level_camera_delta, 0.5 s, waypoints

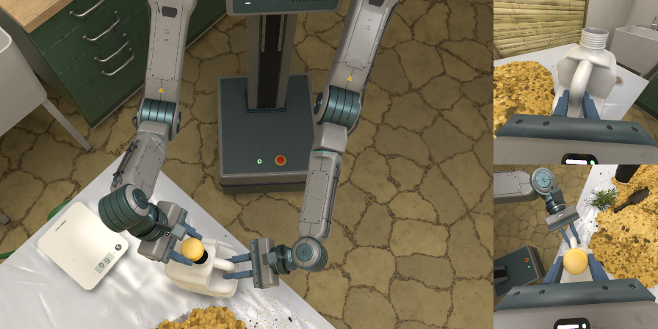R -121 940 188, 48 86 -18, -31 -2 -95, 46. L -48 1095 168, -90 42 -8, -9 0 100, 24. Camera 1267, 0 93 38, 100 0 0

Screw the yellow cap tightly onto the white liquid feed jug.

R509541495502483500490 L500500500500500500476
